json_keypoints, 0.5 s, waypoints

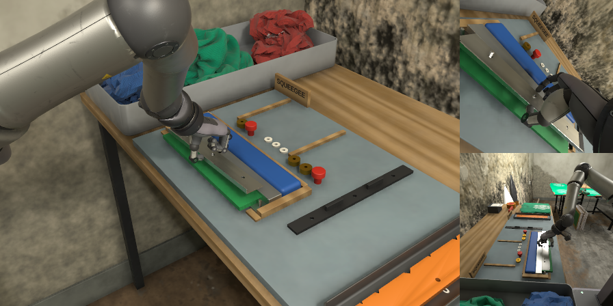R 467 -88 46, 2 3 -100, 100 0 2, 20, tips 14 16 91, 15 61 92, 5 37 53, -8 36 47. Base. Camera 85 -756 582, 44 69 -57, 83 -55 -3
{"arm": {"points": [465.1, -91.6, 165.4, 447.4, -87.9, 45.1, 487.5, -88.0, 45.9], "thumb": [14.0, 16.2, 90.8], "index": [14.9, 60.8, 91.9], "middle": [5.1, 37.1, 53.1], "ring": [-8.5, 35.6, 46.9]}, "base": [0.0, 0.0, 0.000]}

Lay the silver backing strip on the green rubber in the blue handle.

{"arm": {"points": [464.4, -91.7, 158.3, 454.1, -87.9, 38.1, 479.5, -88.0, 38.6], "thumb": [14.4, 29.4, 86.4], "index": [16.9, 45.5, 85.0], "middle": [5.1, 37.2, 53.0], "ring": [-8.4, 35.7, 46.8]}, "base": [-0.1, 0.1, 0.000]}
